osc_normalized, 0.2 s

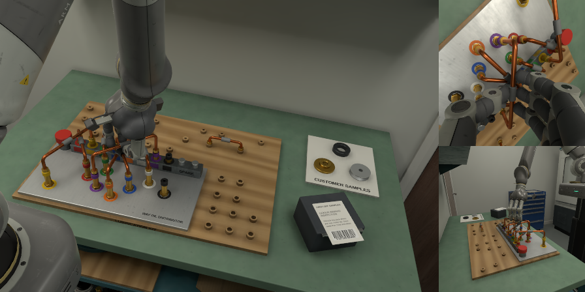R 519 20 139, 25 30 -92, 61 69 39, 8, tips 0 -15 176, 30 13 178, 0 16 178, -30 13 178. Base. Camera -120 -318 758, 75 13 -65, 26 -96 9

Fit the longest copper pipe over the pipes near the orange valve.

[0.000, 0.002, -0.017, 0.000, 0.000, 0.000, 1.00, 0.000, -0.009, 0.006, 0.000, 0.000, 0.000, 0.000, 0.000, 0.000, 0.000, 0.000, 0.000, 0.000, 0.000, 0.000]
